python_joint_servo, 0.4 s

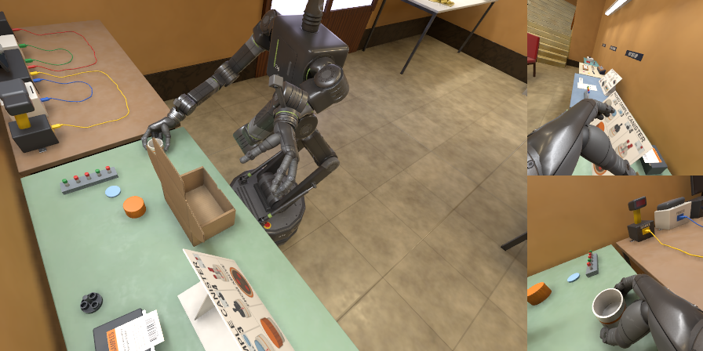R joints 31 21 -47 82 14 -30 90, 582 -26 818, 28 76 -59, 94 -34 0, 59, tips 15 10 124, 24 84 125, 7 84 125, -10 42 56, -22 41 51. L joints 50 -7 35 137 -41 -89 43, 390 500 1184, 82 27 -51, 25 -96 -12, 96, tips 15 12 123, 21 -106 124, 4 -106 125, -13 -107 122, -28 -104 102. Torso joints 320. Base. Camera 601 848 1648, -35 -55 -76, -91 39 14
right.servo_j([0.543, 0.367, -0.819, 1.436, 0.240, -0.529, 1.578])
right.gripper.move(0.059)
right.move_thumb(0.015, 0.010, 0.124)
right.move_index(0.024, 0.084, 0.125)
right.move_middle(0.007, 0.084, 0.125)
right.move_ring(-0.010, 0.042, 0.056)
right.move_little(-0.022, 0.041, 0.051)
left.servo_j([0.872, -0.117, 0.609, 2.393, -0.720, -1.560, 0.747])
left.gripper.move(0.096)
left.move_thumb(0.015, 0.012, 0.123)
left.move_index(0.021, -0.106, 0.124)
left.move_middle(0.004, -0.106, 0.125)
left.move_ring(-0.013, -0.107, 0.122)
left.move_little(-0.028, -0.104, 0.102)
torso.move(0.320)
base.move(0.000, 0.000, 0.000)

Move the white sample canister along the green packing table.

right.servo_j([0.543, 0.366, -0.819, 1.434, 0.242, -0.528, 1.577])
right.gripper.move(0.084)
right.move_thumb(0.015, -0.001, 0.124)
right.move_index(0.024, 0.095, 0.125)
right.move_middle(0.005, 0.101, 0.124)
right.move_ring(-0.010, 0.041, 0.062)
right.move_little(-0.021, 0.038, 0.056)
